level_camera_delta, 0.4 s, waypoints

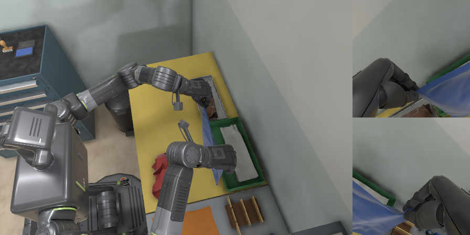R 115 744 273, 17 99 4, 96 -17 21, 0, tips 14 40 125, 22 50 126, 3 48 125, -12 47 122, -28 49 109. L 65 744 505, 17 98 4, -96 18 -20, 0, tips 14 -43 125, 22 -52 126, 4 -50 126, -13 -47 122, -28 -49 109. Base. Camera 1037, -5 86 52, 100 6 0

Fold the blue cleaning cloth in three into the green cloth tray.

R526510506500500500501t503517494i498490496m500496498r500501500l500501500 L526510507500500500501t502481493i497512495m500505497l501500500 B500500500
